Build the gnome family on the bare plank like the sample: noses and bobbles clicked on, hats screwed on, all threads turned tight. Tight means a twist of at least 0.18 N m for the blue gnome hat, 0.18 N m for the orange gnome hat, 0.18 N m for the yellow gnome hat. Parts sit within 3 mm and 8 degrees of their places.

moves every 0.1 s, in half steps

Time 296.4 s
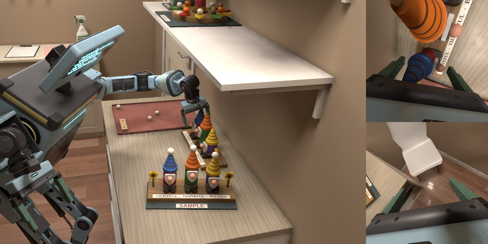C528 R424664421550582472451500413110e335662415 L527704629525597508407526473108e455671671

L500500500
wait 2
L500490502
L498480506498500500500
L492474523496496500500
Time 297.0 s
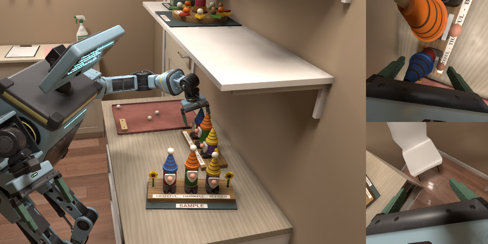C528 R424664421550582472451500413110e335662415 L527701630525597507407526473108e455670671

L483476543492492499500
L472492573488490497500
L461510593484486497500
L452520600480484498500
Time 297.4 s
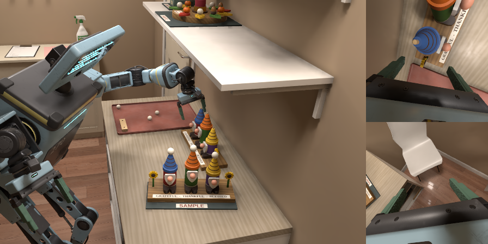C528 R424664421550582472451500413110e335662415 L522700644526597501410525463108e444667682

L441524595480482498460
L424524578480482500460
L407526560478482500460
L391526547478480500460e368422535
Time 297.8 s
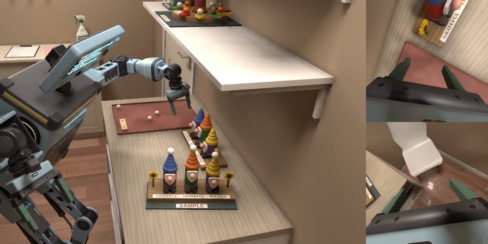C528 R424664421550582472451500413110e335662415 L505705662528595489417519448073e418656695

L383524540478480502468e369424519
L382524536476480502500e374432504
L386526535476482502500e383448493
L396522532480484502500e399468488
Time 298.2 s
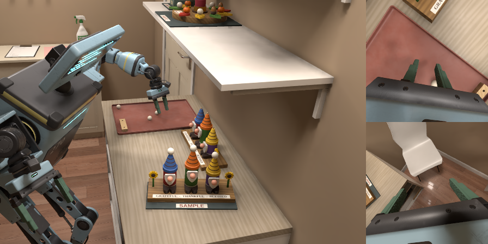C528 R424664421550582472451500413110e335662415 L480711670530593477425508434041e390641697

L414520525482486503500
L441514517488492503500
L467508511494496502500
L486502503
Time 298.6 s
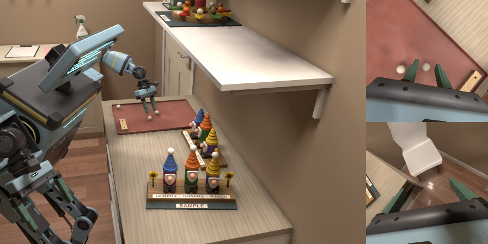C528 R424664421550582472451500413110e334662415 L466714674531591471430500428041e377638695

hold
hold
hold
hold
L500504502
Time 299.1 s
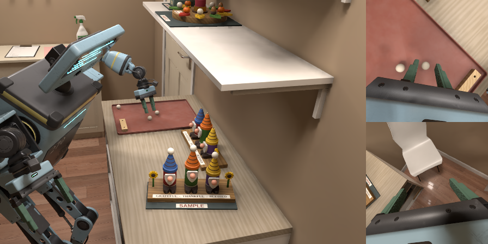C528 R424664421550582472451500413110e334662415 L465714674530591471430500428041e377638695

L498510502
L498520502
L500530500
L500538500
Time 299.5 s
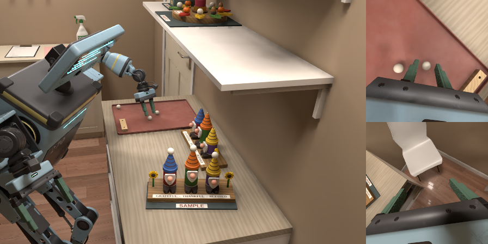C528 R424664421550582472451500413110e334661415 L465719675530591471430500428041e378639695

L498540500
L498530500
L500518500
L500508500
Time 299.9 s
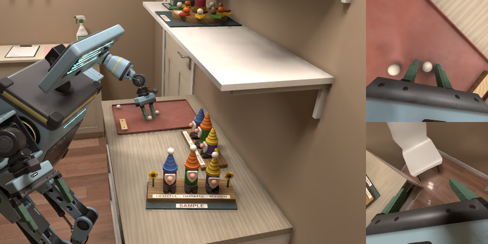C528 R424664421550582472451500413110e334662415 L465725675530591471430500428041e381640696

hold
hold
L500500500500498500475
hold
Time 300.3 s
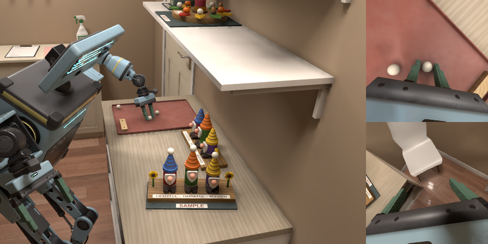C528 R424664421550582472451500413110e334661415 L465725675530591471431500428027e381640696

hold
hold
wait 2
L504488498
L509474491
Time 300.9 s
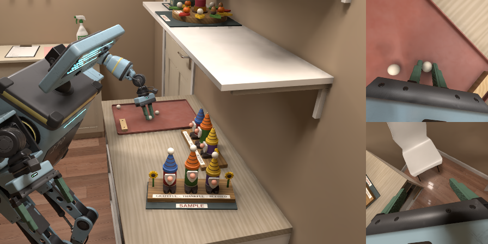C528 R424664421550582472451500413110e334662415 L466724674531591471431500428025e381640696

L526458472e508502501
L546446450
L563440433
L576438418
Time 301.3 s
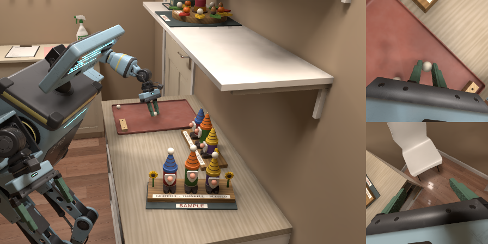C528 R424664421550582472451500413110e335662415 L474713665530591471431500428025e386640696

L583438411
L583440411
L583438411
L581438413
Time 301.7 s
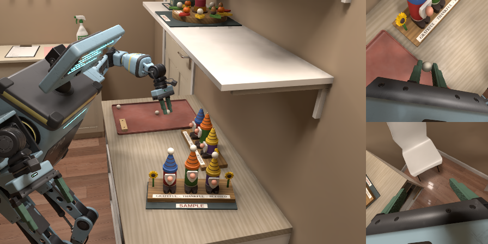C528 R424664421550582472451500413110e335662415 L492699645530591471431500428025e408649697

L581438411
L583438411e640568449
L583438409
L583438409
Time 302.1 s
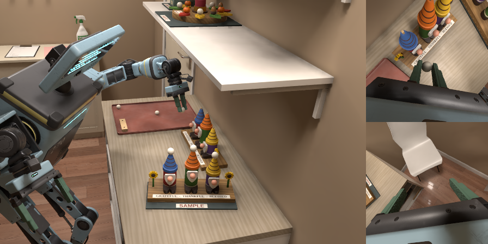C528 R424664421550582472451500413110e335662415 L510685626530591471431499427025e438663686

L581442409
L583442409
L583458409
L583476407502502498500
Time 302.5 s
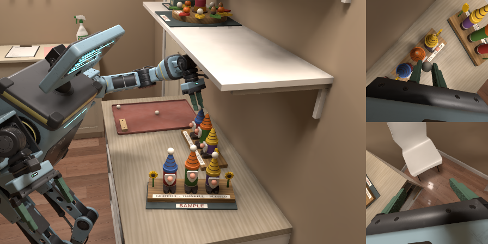C528 R424664421550582472451500413110e335662415 L528674606530591470431499427025e462664664

L577498415
L568516426
L546526452
L524526476
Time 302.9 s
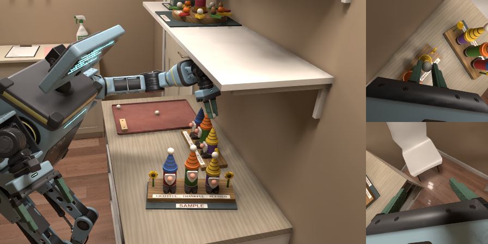C528 R424664421550582472451500413110e335662415 L542675590530591471431500428025e471662646

L511526491
L504524498
L500518500
L500510500
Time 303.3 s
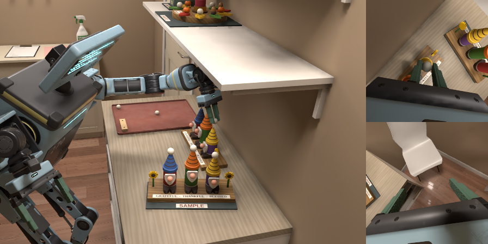C528 R424664421550582472451500413110e335662415 L544680589530591471431500428025e471664646

L500504500
hold
hold
L496502500
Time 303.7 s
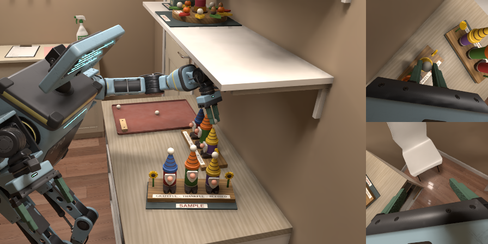C528 R424664421550582472451500413110e335662415 L544680589530591471431500428025e471664646

L494504498
L496506498
L498506500
L500510500
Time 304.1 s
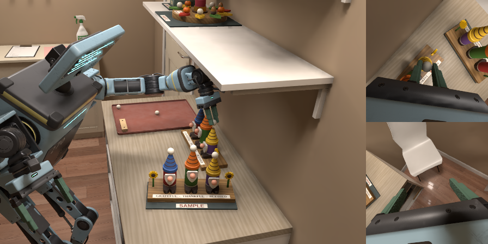C528 R424664421550582472451500413110e335662415 L543682588530591471431500428025e471665647

L500514500
L500514500
L500512500
L500510500
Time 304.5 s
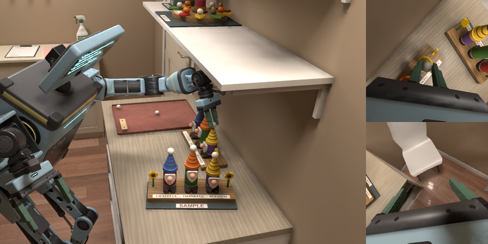C528 R424664421550582472451500413110e335662415 L543685588530591471431500428025e471666647

L500506500
hold
hold
L500504500
L500506500
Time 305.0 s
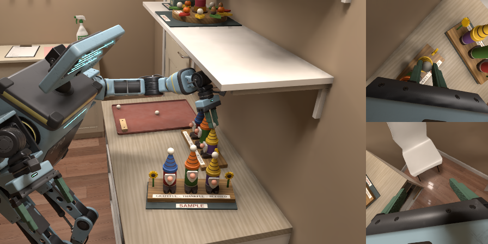C528 R424664421550582472451500413110e335662415 L543685588530591471431500428025e471667647

L500510500
L500512500
L500512500
L500512500
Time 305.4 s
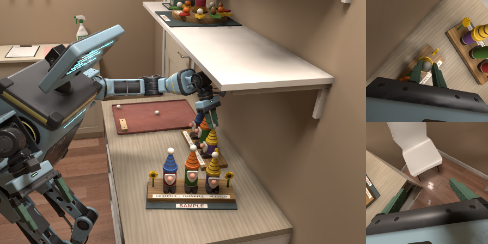C528 R424664421550582472451500413110e335662415 L543686588531590470431500428025e470668648

hold
hold
L500506500
L500504500
L500502500
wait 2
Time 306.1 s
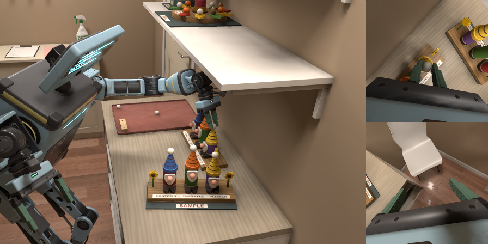C528 R424664421550582472451500413110e335662415 L543686588530590470431500428025e470667648

L500502500500500500510
hold
hold
hold
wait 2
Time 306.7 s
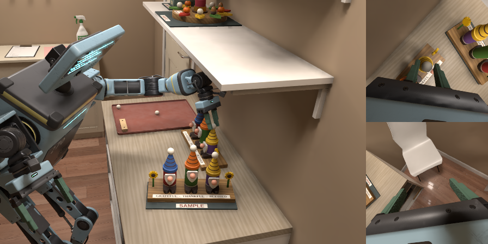C528 R424664421550582472451500413110e335662415 L543687588530590470431500428035e470668648

L498486500
L494472504502502500500
L479458518504508500500
L461450537504514502500
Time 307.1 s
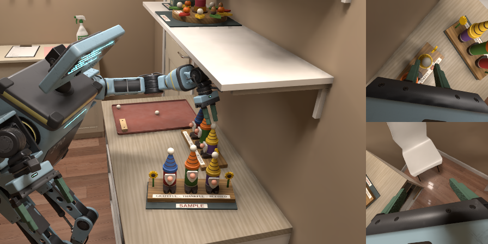C528 R424664421550582472451500413110e335662415 L540679591529591471428501431035e470665649

L435460559506524504500
L414480577508534503500
L405504588508538503500
L399522592508538505506
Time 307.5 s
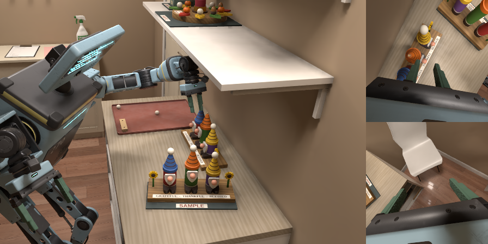C528 R424664421550582472451500413110e335662415 L521677608521593471413504451035e461664665

L397532591506540505500
L397536591506542505500
L397538593504540506500
L397538591502540506500
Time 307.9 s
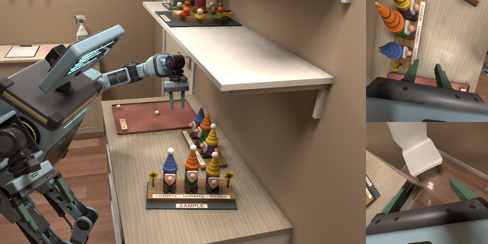C528 R424664421550582472451500413110e335662415 L499684628509595471402503479041e441664684

L397536593502542506500
L397536593502542504500
L397536593500540504500e371434539
L399534590500538504500
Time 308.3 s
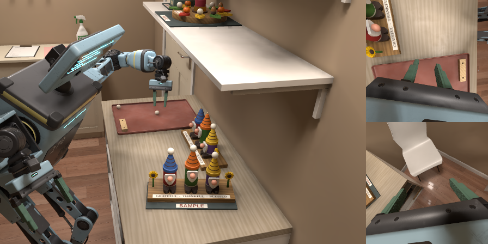C528 R424664421550582472451500413110e334662415 L477692649498596471400500510041e413652696

L401534588498540504500
L399536590498540506500
L399534590496540504500e405468494
L399534590494540504500
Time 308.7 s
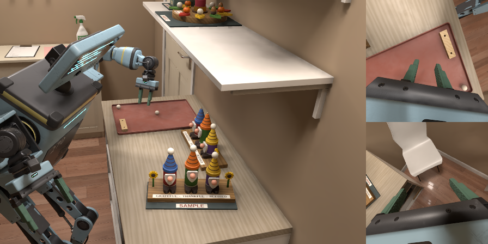C528 R424664421550582472451500413110e334662415 L454700668486595472408498539041e389642697

L401534592494540504500
L401534590494540504500
L401534590494542504500e441492485
L401534590492540505500e449498486
